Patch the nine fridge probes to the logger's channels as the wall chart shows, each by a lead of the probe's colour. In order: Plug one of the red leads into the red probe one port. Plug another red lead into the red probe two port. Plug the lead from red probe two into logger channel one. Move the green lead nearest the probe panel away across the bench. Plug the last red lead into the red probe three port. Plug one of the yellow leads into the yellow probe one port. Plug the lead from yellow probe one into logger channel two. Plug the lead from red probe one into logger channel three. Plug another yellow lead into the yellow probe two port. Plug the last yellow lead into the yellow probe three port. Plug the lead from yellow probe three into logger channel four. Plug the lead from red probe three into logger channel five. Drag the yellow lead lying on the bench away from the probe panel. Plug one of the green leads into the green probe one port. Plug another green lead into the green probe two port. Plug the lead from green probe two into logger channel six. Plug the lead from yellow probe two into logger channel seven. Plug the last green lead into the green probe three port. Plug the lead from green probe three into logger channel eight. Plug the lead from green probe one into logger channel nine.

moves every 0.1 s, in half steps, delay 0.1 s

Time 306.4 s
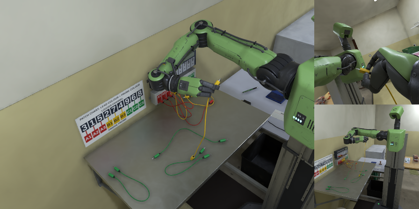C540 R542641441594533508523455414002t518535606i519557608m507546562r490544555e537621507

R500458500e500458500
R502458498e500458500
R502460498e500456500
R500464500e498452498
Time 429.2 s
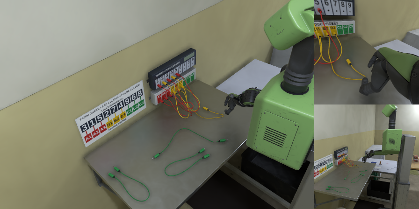C540 R567738514455589506515501599018t517524607i517570608m507544574r490541566e653696456

R417484461493496510500i501495500
R435484468494496508500t499496500i500497499
R456488477496496507500t500503497i502489495m500500498r500500498
R477494488t500501500i500499500m500500501r500500501
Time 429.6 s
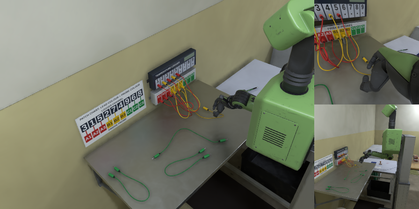C540 R553734507449586501513506599012t517526606i518563606m507544573r490541565e640706448

Rr500500501
Rt500502500i499499501m500500501r500500501
Rt500501501i499501501
R499500497500500500500
hold
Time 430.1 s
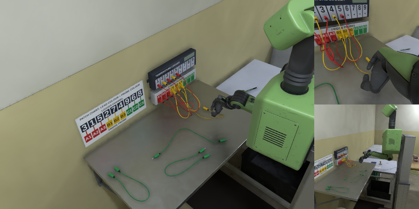C540 R552734507449586500512507599007t517530606i518562608m507544574r490541566e638707447

R500500500i500501500 B500500503
B500500512
B500500527
R498500499t500500499 B500500541
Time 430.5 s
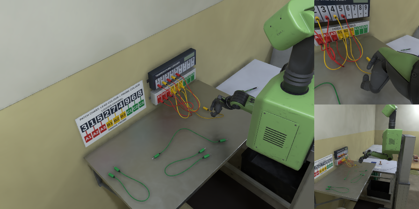C540 R550734506448586499510507599008t517530607i518564608m507544574r490541566e636707449

R497500498 B500500553
B500500562
B500500570
R497500500 B500500575
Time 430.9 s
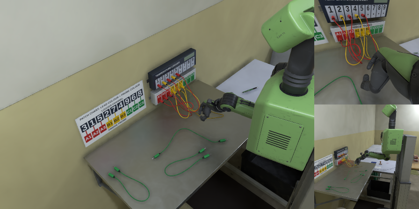C540 R531734497449586491494507600008t517530606i518564608m507544574r490541566e624707455

B500500578
R499500499 B500500578
B500500575
B500500569
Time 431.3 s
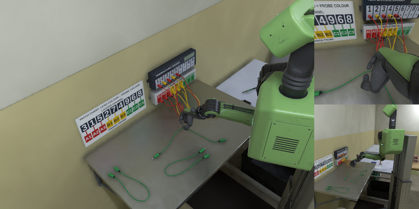C540 R507734481453586480472507596008t517530606i518564608m507544574r490541566e608707461

B500500560
B500500550
B500500537
R501500502 B500500524
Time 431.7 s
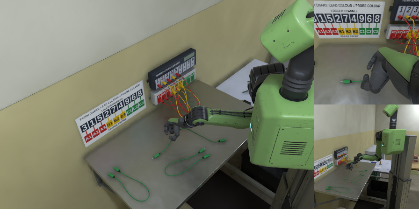C540 R492734465457586472456507590008t517530606i518564608m507544574r490541566e596707462

B499500509
R504500503 B491500491
B477501470
B463502453
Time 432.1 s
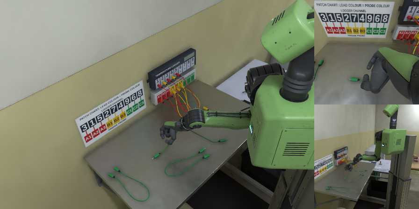C540 R493735465457586472455507589008t517530606i518564608m507544574r490541566e602706462

R513494499 B457502447
B461502452
B472501465
hold
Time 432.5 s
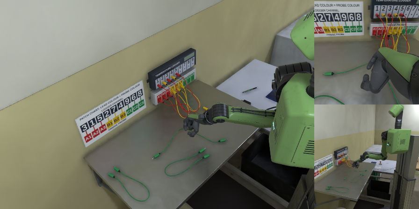C540 R524734475453585478469507595008t517530606i518564608m507544574r490541566e628706458

R484504499
R488504501
hold
hold
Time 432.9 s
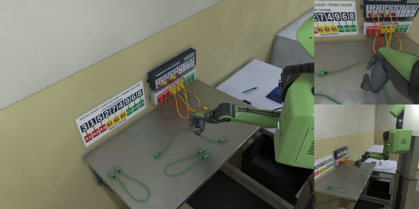C540 R524735476453586479470507595008t517530606i518564608m507544574r490541566e628707457

hold
hold
hold
R478502494500496500500
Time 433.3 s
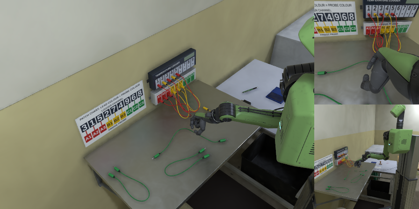C540 R525734476453586479470507595008t517530606i518564608m507544574r490541566e628706457

R457500487503492500500
R429498479503484500500
R408498475506478498500
R392498474512470496500
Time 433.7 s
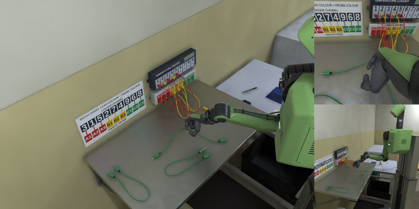C540 R514734473455586477462505592008t517530606i518564608m507544574r490541566e614712450

R389500477516464495500
R403514479516466495500
R423530478512472496500
R455540484506484498500
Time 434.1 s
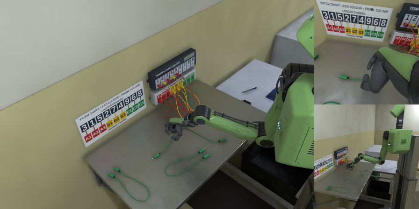C540 R493736468464590476441498581008t517530606i518564608m507544574r490541566e594713443

R481540489
R496526495498498501500
R502512499
hold
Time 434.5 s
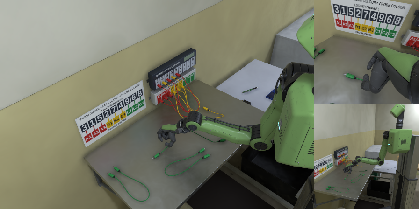C540 R489743466466591476437497578008t517530606i518564608m507544574r490541566e592713441

hold
R488508491
R475518481496496501500
R464530470496494501500
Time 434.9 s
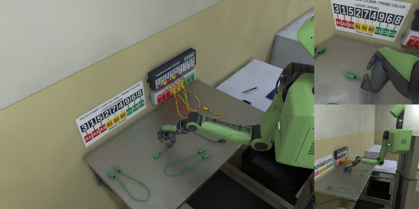C540 R487744465466590475437498577008t517530606i518564608m507544574r490541566e590713440

R460538465494494502500
R469540473496496501500
R483538485
R494532495
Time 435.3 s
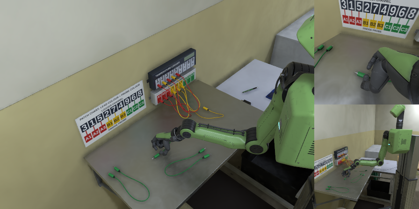C540 R480752458466589470434500575008t517530606i518564608m507544574r490541566e585712436

R499526498
R502514499500500500500
hold
Rt500504500i500496500
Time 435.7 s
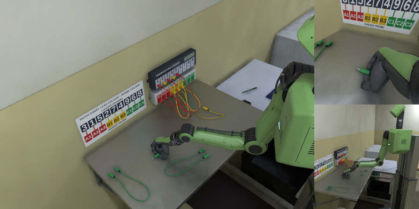C540 R480756458466589470434500575008t517530606i518564608m507544574r490541566e585712436

R500502500i500495500
hold
Rt500502500i501495500
Rt500499500i500498499
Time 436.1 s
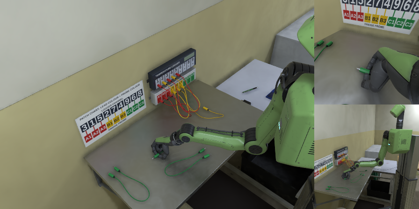C540 R480756458466589470434500575003t518533606i518560608m507544574r490541566e585712436

Rt501504498i501495497m500500498r500500498
Rt501508496i502492495m500500497r500500497
Ri502493496m500500497r500500497
Rt500505498i501495498m500500497r500500497
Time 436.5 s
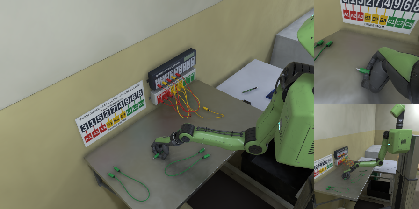C540 R480756458466589470434500575001t518534605i519558607m507544572r490541564e585712436

Rt500503499i500496499m500500497r500500497
Rm500500497r500500497
Rm500500497r500500497
Rm500500497r500501497
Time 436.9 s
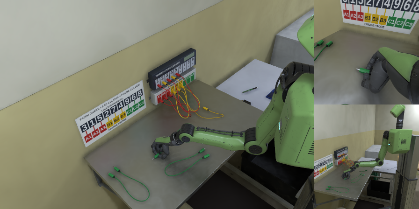C540 R480756458466589470434500575002t518534606i519558607m507544568r490541560e585712436

R500498500t500505498i500495498m500500497
R500484500t501509496i501491496
R498464501t501510495i502490495m500501498r500501499
R498444501t501511495i502489494
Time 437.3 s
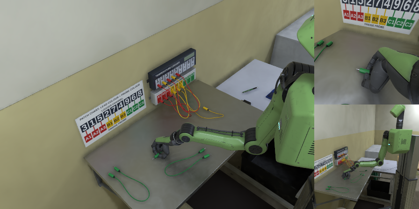C540 R480754458466589470434500575001t518535606i518558608m507544565r490542557e585712436

R498432504r500501499
R502418526506502501500m500500499
R507406552511504501500t502511495r500501499
R512400569516504501500
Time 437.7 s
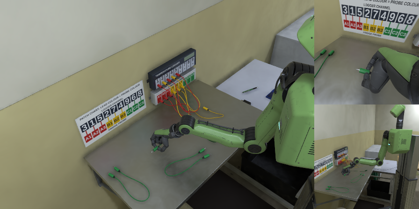C540 R480739462466590473435498576001t517535606i518557607m507545563r490543556e584711440

R516400573517506499500t502514493i503488493
R523400573520506500500t502516491i503485491
R526398571520508500500t503518490i504483490
R533398566520508500500t503520488i504481488
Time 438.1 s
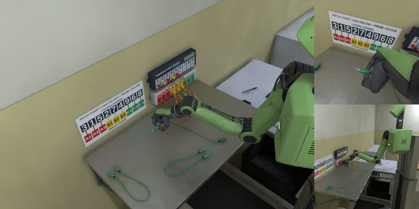C540 R484718478464593487438487577001t518535606i519557608m507545563r490543556e583708453

R535396562521508501500t503522486i505480486
R541396557521510501500t503523485i505479485
R546394550521510501500
R551394544521510501500
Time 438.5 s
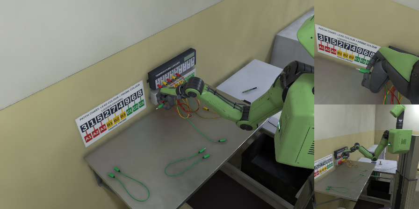C540 R492696491463593503444475579001t518535606i518557608m507545563r490544556e583702467

R556394540522512503500
R562396535522512503500
R566396530524512502500
R570402522521512501500
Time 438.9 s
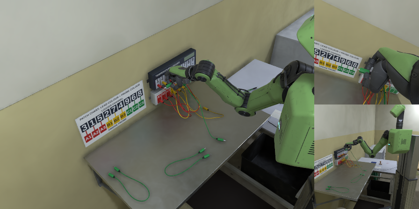C540 R504674499462590521451461578001t518535606i518557608m507545563r490544556e585693481

R567412514520512503500
R555434509516510501500
R540454507513508500500
R521478504
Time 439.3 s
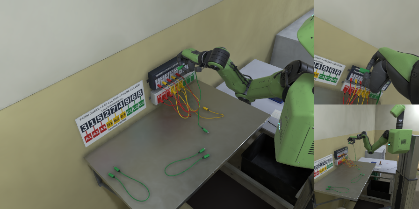C540 R517657503463586536457450576001t518535606i518557608m507545563r490544556e587684490

R507492502t502519488i504482487m500501499
Rt502515492i503485491m500501498r500501499
Rt501510495i502489494
Rr500500499
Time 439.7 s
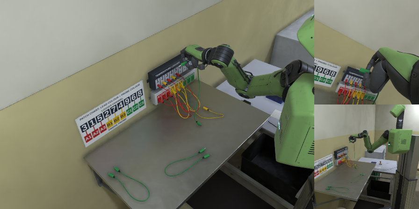C540 R519655503463585538458449575001t518535606i519557608m507546561r490544555e588683491

Rm500500501r500499500
hold
hold
hold
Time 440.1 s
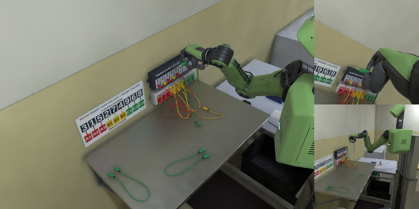C540 R519655503463585538458449575001t518535606i518557608m507546562r490543555e588683491

hold
hold
hold
hold
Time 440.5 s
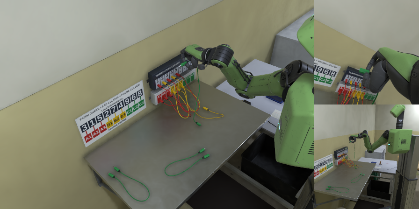C540 R519655503463585538458449575001t518535606i518557608m507546562r490543555e588684491

B500500497
B500500489
B500500476
B500500462
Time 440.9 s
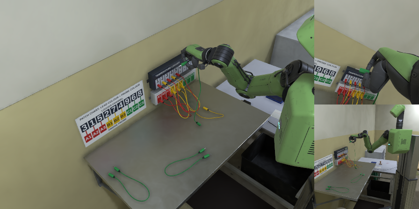C540 R521655505464585539460449576001t518535606i518557608m507546562r490543555e591684492

B500500450
R506500500 B500500440
B500500432
R503498500500500500500 B500500426
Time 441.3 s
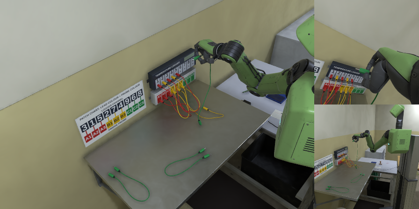C540 R541655517471585544472449581001t518535606i518557608m507546562r490543555e610683494

B500500423
B500500421
B501500421
B501500424
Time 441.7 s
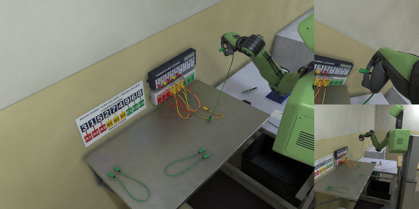C540 R574655530481585549491449585001t518535606i518557608m507546562r490543555e635683491

B500500429
B500500437
B500500446
R498500499 B500500457
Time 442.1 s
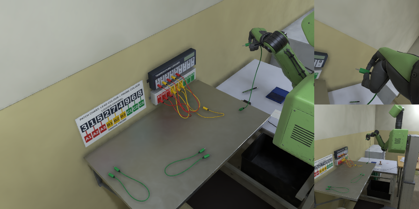C540 R604655534491585552508449585001t518535606i518557608m507546562r490543555e656683485

B500500469
B501500482
R498500500 B502500496
R496500501 B507500515
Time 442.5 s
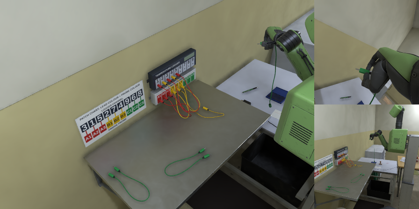C540 R616655534495585553515449584001t518535606i518557608m507546562r490543555e662683482

B515501535
R493500504 B522501551
B526501557
R492502504 B526501556
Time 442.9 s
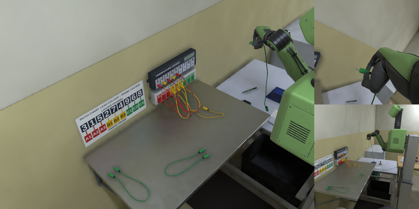C540 R595655539489585552505449586001t518535606i518557608m507546562r490543555e642684494

R499498497500500500500 B522501548
B515501533
hold
R509498496
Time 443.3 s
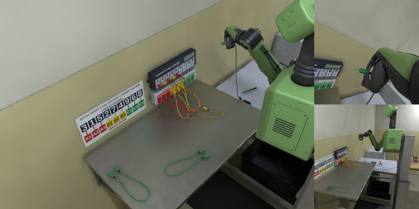C540 R569655543483585550495449586001t518535606i518557608m507546562r490543555e626684502

hold
hold
hold
B500500500
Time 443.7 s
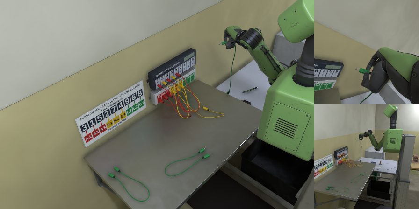C540 R571655542483585550495449586001t518535606i518557608m507546562r490543555e627684501

hold
hold
hold
hold
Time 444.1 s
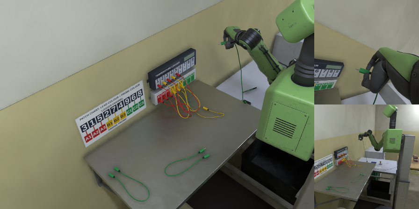C540 R571655542483585550495449586001t518535606i518557608m507546562r490543555e627684501

hold
hold
hold
hold
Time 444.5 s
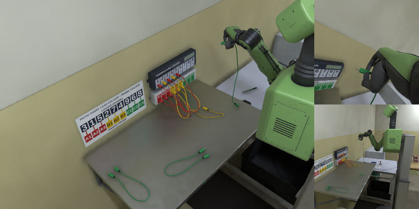C540 R571655542483585550495449586001t518535606i518557608m507546562r490543555e627684501

hold
hold
hold
R492508507495504509500
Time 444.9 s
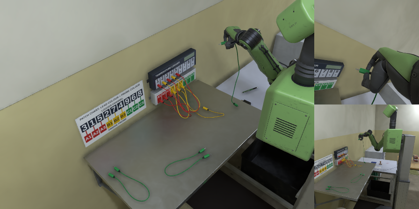C540 R571655542483585550495449586001t518535606i518557608m507546562r490543555e627684501

R483518516488508519500
R470532525480514530500
R462542530477518537500
R457550532474522543500t502512494i502488493
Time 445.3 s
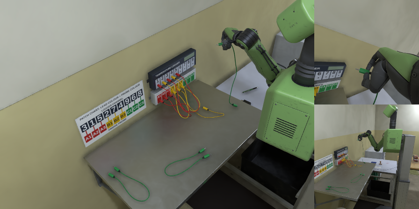C540 R566660546473586543509458590001t518535606i518557608m507546562r490543555e623687499

R456556534473524545500t503515492i503486491r500500501
R456562534470526541500t503517490i504484489
R458572535469528538500t503519489i504482488
R455584536467530535500t503521487i505481486
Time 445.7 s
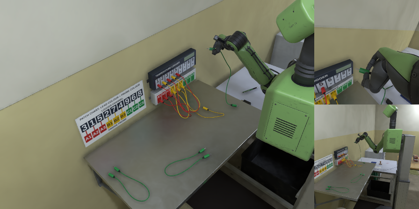C540 R556672553454583531535484592001t518535606i518557608m507546562r490543556e616691495

R455598536466530532500t503523485i505479484
R460606531466528523500
R467616526466524514500
R471618517467520508500
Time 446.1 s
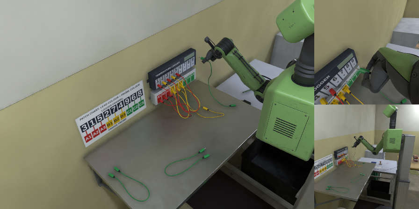C540 R546693559443579522554516583001t518535606i518557608m507546562r490543556e608695490

R475620510470518503500
R478620504470516501500
R476620499471514499500
R472612502474512498500
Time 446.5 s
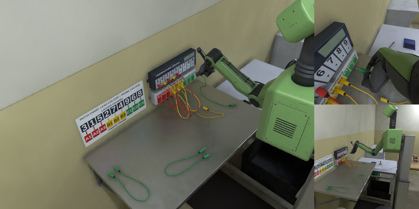C540 R541719561443582511563534569001t518535606i518557608m507546562r490543556e600696487

R466596510479510501500
R465562520487506503500
R469530529495502502500
R477510529497500501500
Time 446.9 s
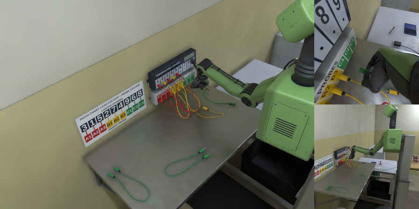C540 R533737563443582503567544560001t518535606i518557608m507546562r490543556e590691489

R482504522499500502500
R492500512
Rt503519488i504482487r500500499
Rt502515492i503485491m500500499r500501498
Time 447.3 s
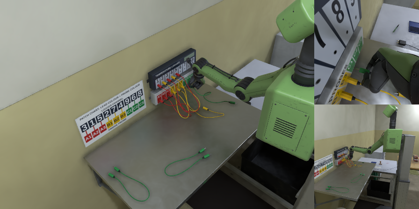C540 R530738567442582502566545560001t518535606i518557608m507546562r490543556e587688492

Rt501510495i502489494
R500500500
Rm500500501r500500501
hold
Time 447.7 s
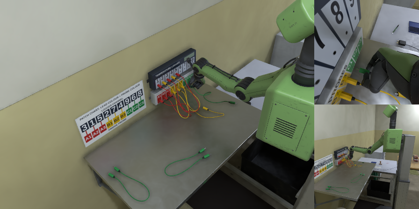C540 R530738567442582502566545560001t518535606i518557608m507546561r490544554e587688492

R498500504500502500500
R495500506499504502500
R494498508500506504500
R494500508
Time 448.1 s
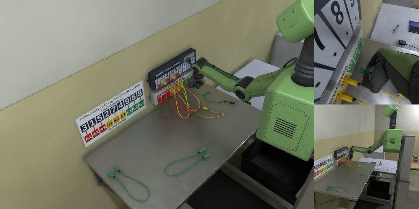C540 R530738568442581503567546559002t518535606i518557608m507546562r490544555e586686492

R495500506
R496500504
R496498504
R496498504t502512494i502488493r500499500
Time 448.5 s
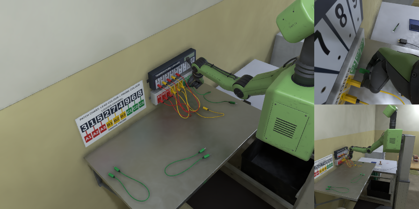C540 R529738569441581504567546558001t517535606i518557608m507546562r490544555e585685493

R496500504500500500500t503514492i503486491
Rt502511495i502490494
R499500502t502512494i502489493
Rt503515492i503486491
